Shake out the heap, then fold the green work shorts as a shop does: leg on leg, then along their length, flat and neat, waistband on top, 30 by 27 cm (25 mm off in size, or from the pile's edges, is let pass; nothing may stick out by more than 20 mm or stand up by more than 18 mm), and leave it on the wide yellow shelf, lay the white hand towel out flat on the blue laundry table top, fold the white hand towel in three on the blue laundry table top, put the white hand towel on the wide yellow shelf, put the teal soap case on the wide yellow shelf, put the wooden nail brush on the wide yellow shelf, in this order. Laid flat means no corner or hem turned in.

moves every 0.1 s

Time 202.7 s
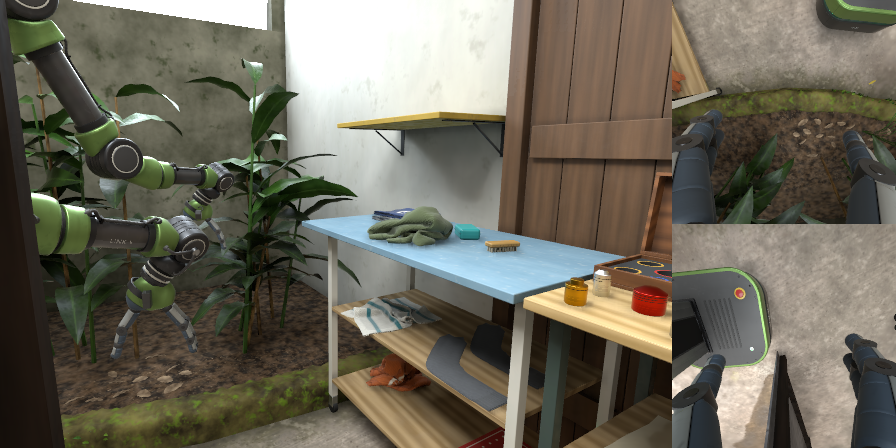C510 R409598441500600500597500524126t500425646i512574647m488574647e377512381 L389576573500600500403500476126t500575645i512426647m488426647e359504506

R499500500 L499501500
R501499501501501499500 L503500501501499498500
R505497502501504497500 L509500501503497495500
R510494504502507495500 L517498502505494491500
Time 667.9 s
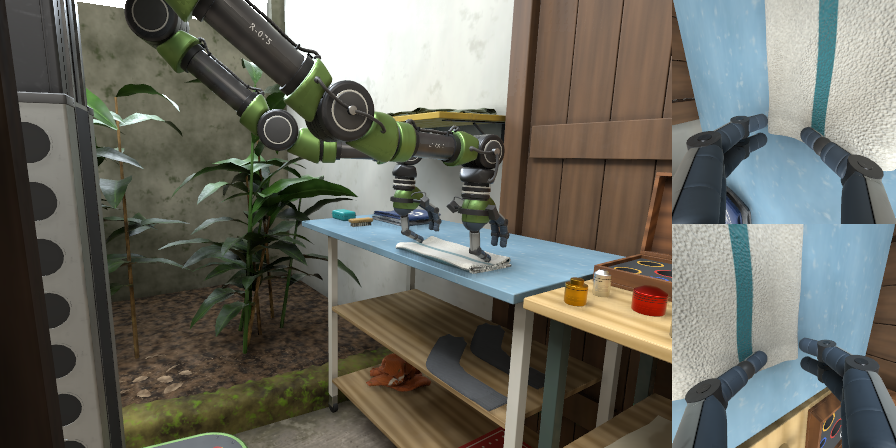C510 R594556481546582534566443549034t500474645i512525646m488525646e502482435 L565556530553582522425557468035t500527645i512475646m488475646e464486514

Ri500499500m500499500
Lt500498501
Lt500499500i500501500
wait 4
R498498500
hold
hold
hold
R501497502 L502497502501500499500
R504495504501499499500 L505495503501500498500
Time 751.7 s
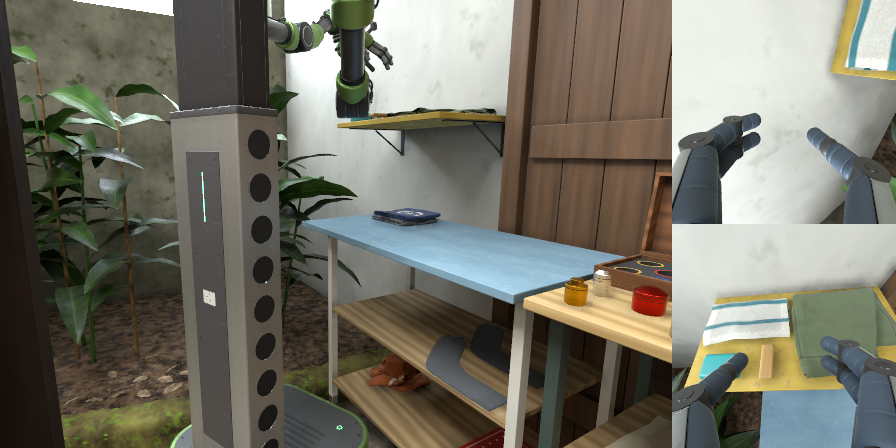C510 R541421639564564542554501416079t500451645i512547646m488548646e514462563 L530402734572553545455585472050t500534645i512467647m488467646e464396644

R499473471511500482500
R500475471511500483500
R501479474509500485500
R501484479507500489500
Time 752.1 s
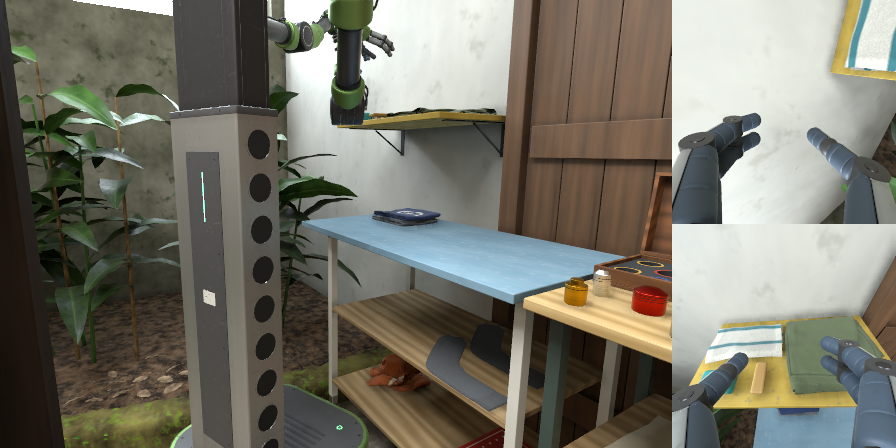C510 R541413630575545549554500416079t500451645i512547646m488548646e509467558 L530402734572553545455585472050t500534645i512467647m488467646e464396644

R501490487504500493500
R500496493502500497500
hold
R500499498
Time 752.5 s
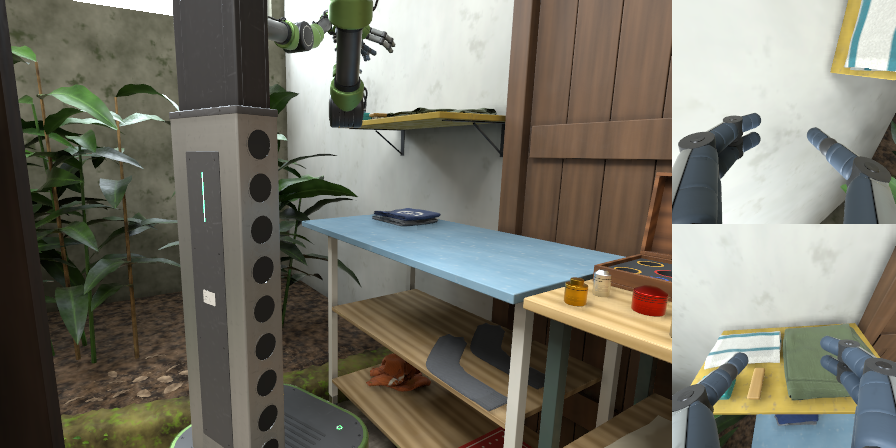C510 R541411628577541550555500416079t500451645i512547646m488548646e508469556 L530402734572553545455585472050t500534645i512467647m488467646e464396644

hold
hold
hold
hold
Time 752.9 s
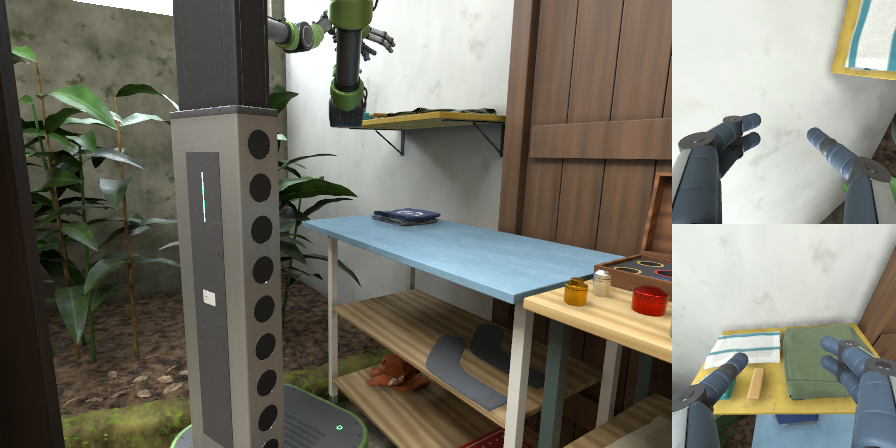C510 R541411628577541550554500416079t500451645i512547646m488548646e508469556 L530402734572553545455585472050t500534645i512467647m488467646e464396644

hold
hold
hold
hold
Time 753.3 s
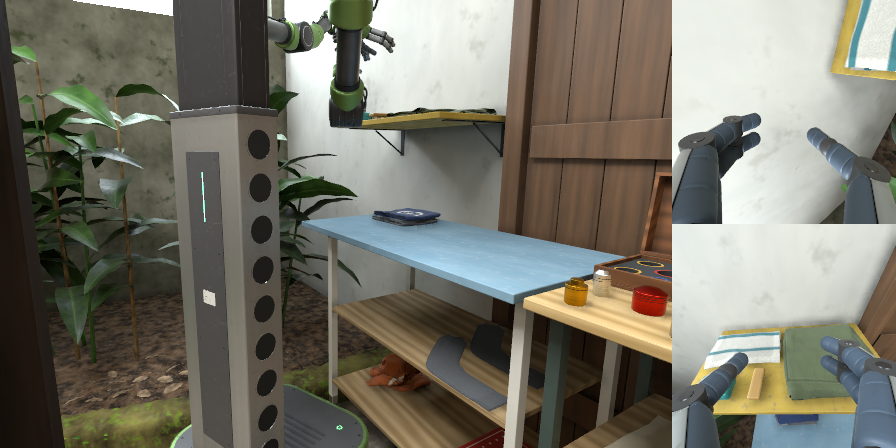C510 R541411628577541550554500416079t500451645i512547646m488548646e508469556 L530402734572553545455585472050t500534645i512467647m488467646e464396644

done
